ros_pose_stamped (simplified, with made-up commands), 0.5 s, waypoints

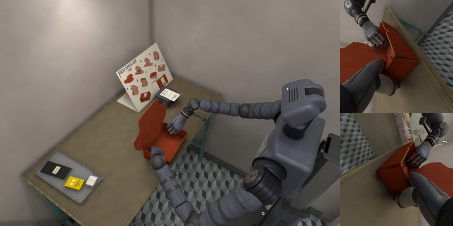R 615 -65 840, 50 8 -86, -17 99 0, 3, tips 14 40 122, 16 58 124, 4 58 123, -12 57 119, -27 58 109. L 597 164 841, 50 7 -87, -14 99 0, 5, tips 15 -40 122, 21 -59 124, 4 -61 124, -13 -62 121, -28 -62 109. Base. Camera 135 765 2019, 36 -59 -73, -84 -54 2
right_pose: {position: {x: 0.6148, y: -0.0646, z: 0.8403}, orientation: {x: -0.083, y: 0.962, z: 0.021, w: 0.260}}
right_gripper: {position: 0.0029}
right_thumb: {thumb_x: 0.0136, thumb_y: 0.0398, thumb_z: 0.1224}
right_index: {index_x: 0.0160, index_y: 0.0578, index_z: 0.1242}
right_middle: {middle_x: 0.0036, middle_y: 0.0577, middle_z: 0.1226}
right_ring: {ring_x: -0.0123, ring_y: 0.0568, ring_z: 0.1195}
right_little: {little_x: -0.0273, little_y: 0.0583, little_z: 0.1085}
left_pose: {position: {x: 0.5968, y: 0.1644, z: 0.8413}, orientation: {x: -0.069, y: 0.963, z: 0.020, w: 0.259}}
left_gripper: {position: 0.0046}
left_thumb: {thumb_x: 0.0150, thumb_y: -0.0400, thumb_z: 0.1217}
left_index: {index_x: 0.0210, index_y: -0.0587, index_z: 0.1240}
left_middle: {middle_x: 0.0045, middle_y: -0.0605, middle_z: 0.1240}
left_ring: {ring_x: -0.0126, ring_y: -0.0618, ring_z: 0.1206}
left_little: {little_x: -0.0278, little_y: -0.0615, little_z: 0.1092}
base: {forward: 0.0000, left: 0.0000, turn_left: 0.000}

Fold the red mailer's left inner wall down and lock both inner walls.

right_pose: {position: {x: 0.6215, y: -0.0624, z: 0.8349}, orientation: {x: -0.030, y: 0.935, z: 0.008, w: 0.353}}
right_gripper: {position: 0.0000}
right_thumb: {thumb_x: 0.0161, thumb_y: 0.0487, thumb_z: 0.1199}
right_index: {index_x: 0.0203, index_y: 0.0505, index_z: 0.1222}
right_middle: {middle_x: 0.0045, middle_y: 0.0558, middle_z: 0.1227}
right_ring: {ring_x: -0.0121, ring_y: 0.0560, ring_z: 0.1186}
right_little: {little_x: -0.0273, little_y: 0.0593, little_z: 0.1085}
left_pose: {position: {x: 0.5996, y: 0.1622, z: 0.8372}, orientation: {x: -0.061, y: 0.934, z: 0.022, w: 0.352}}
left_gripper: {position: 0.0003}
left_thumb: {thumb_x: 0.0167, thumb_y: -0.0509, thumb_z: 0.1190}
left_index: {index_x: 0.0204, index_y: -0.0515, index_z: 0.1223}
left_middle: {middle_x: 0.0044, middle_y: -0.0573, middle_z: 0.1231}
left_ring: {ring_x: -0.0126, ring_y: -0.0603, ring_z: 0.1207}
left_little: {little_x: -0.0277, little_y: -0.0605, little_z: 0.1090}
